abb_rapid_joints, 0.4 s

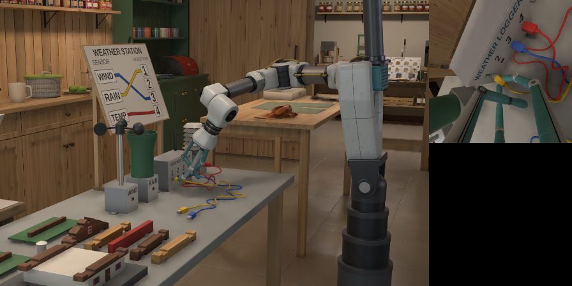R joints 94 32 -100 101 -126 70 75, 652 -47 812, 54 1 -84, -84 -5 -54, 40, tips 0 53 154, 13 4 201, -12 4 201. Torso joints 284. Base. Camera -299 1773 1305, 41 -90 -18, -91 -41 1
MoveAbsJ [94.0,31.7,-100.0,100.6,-125.8,69.6,75.2], vmax, fine, tool0;
g_MoveTo 40.0;
Set_thumb [0.0,53.2,154.3];
Set_index [12.6,4.0,201.5];
Set_middle [-12.3,3.5,201.3];
Set_torso [284.4];
Set_base [0.0,0.0,0.0];

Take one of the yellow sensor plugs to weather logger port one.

MoveAbsJ [93.9,31.2,-99.7,98.4,-125.3,68.8,73.6], vmax, fine, tool0;
g_MoveTo 25.8;
Set_thumb [0.0,53.1,154.4];
Set_index [-2.5,1.2,197.0];
Set_middle [1.7,2.2,197.0];
